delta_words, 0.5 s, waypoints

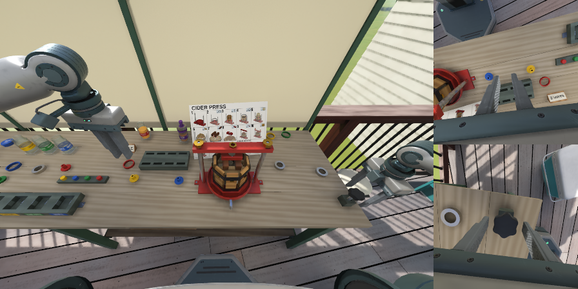R 585 580 268, 0 100 0, 0 0 -100, 76. L -304 358 302, 0 100 0, -100 0 9, 26. Base. Head -1 46. Camera 665, 0 72 69, 100 0 0

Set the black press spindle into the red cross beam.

R right 0 ccw 1 close 35 L cw 1 B500500500
